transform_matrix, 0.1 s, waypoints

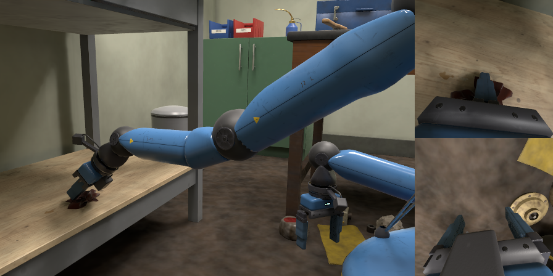R 432 90 157, 0 0 -100, 0 -100 0, 94. L 698 677 266, 47 56 -68, 77 -64 0, 0. Camera -259 665 590, 92 -35 -19, -36 -93 1
right matrix: 1.000 0.001 0.000 0.432 0.001 -1.000 0.000 0.090 0.000 0.000 -1.000 0.157; gripper: 0.094
left matrix: 0.431 0.769 0.472 0.698 0.522 -0.639 0.564 0.677 0.736 0.003 -0.677 0.266; gripper: 0.000

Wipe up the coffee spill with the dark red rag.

right matrix: 1.000 0.001 0.000 0.432 0.001 -1.000 0.000 0.089 0.000 0.000 -1.000 0.157
left matrix: 0.441 0.755 0.486 0.677 0.514 -0.656 0.553 0.696 0.736 0.006 -0.677 0.263
